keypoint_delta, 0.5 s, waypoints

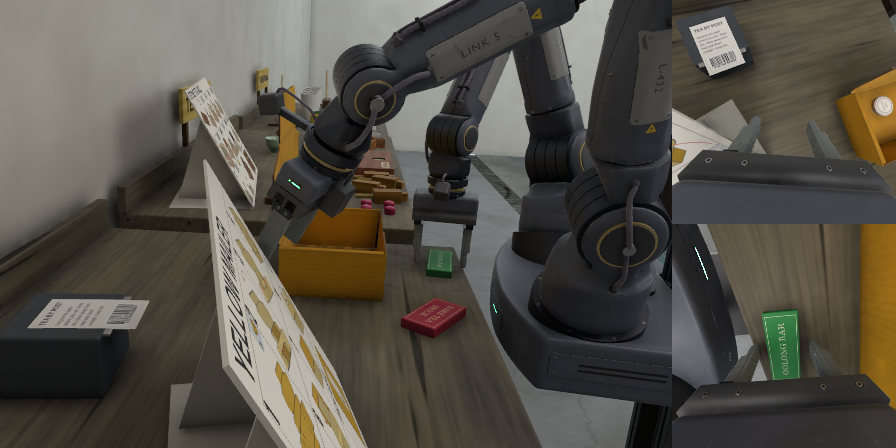R 207 376 1052, 1 100 1, -98 0 19, 71. L -58 243 713, -42 87 24, 42 -5 90, 67. Base. Camera 394, 1 29 96, 100 -5 0

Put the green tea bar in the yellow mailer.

R499503500470499505531499493 L500500500 B500500500
